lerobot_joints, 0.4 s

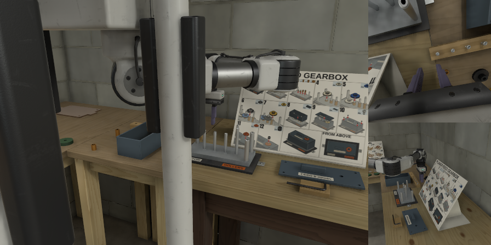R joints 51 88 -91 106 89 -89 55, 726 18 69, -1 0 -100, -1 100 0, 33. Torso joints 628. Base. Camera -257 -343 399, 86 41 -31, 42 -91 -1
{"j1.pos": 51.2, "j2.pos": 88.4, "j3.pos": -91.2, "j4.pos": 106.4, "j5.pos": 88.6, "j6.pos": -89.3, "j7.pos": 54.7, "grip.pos": 30, "t1.pos": 628.5, "forward.pos": 0.0, "left.pos": 0.0, "turn_left.pos": 0.0}

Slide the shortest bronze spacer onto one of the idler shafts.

{"j1.pos": 41.3, "j2.pos": 85.2, "j3.pos": -93.0, "j4.pos": 95.5, "j5.pos": 85.1, "j6.pos": -87.2, "j7.pos": 54.0, "grip.pos": 30, "t1.pos": 638.5, "forward.pos": 0.0, "left.pos": 0.0, "turn_left.pos": 0.0}
